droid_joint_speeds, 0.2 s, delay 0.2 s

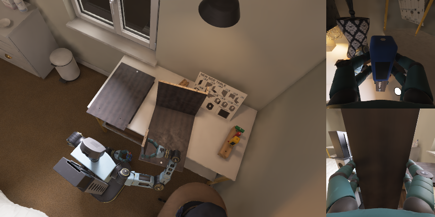R joints 54 63 -2 95 -10 96 -126, 301 -269 978, -35 94 1, 94 35 0, 103, tips 19 -58 131, 19 60 131, -19 61 132, -19 -59 132. L joints -6 27 -68 110 1 23 -85, 232 -140 526, 32 -91 27, 95 32 -3, 34, tips 18 27 131, 19 -23 129, -19 -24 129, -19 27 132. Torso joints 302. Base. Camera 21 -468 2448, 37 17 -91, 57 -82 8

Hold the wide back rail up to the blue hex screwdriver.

[-0.45, 0.12, 0.27, 0.38, -0.04, -0.26, -0.10, 0.21, 0.000, 0.000, 0.000, 0.000, 0.000, 0.000, 0.000, 0.000, 0.000, 0.000, 0.000, 0.000, 0.16, -0.37, -0.06, -0.44, -0.03, 0.04, 0.03, 0.83, 0.000, 0.000, 0.000, 0.000, 0.000, 0.000, 0.000, 0.000, 0.000, 0.000, 0.000, 0.000, 0.000, 0.000, 0.000, 0.00]
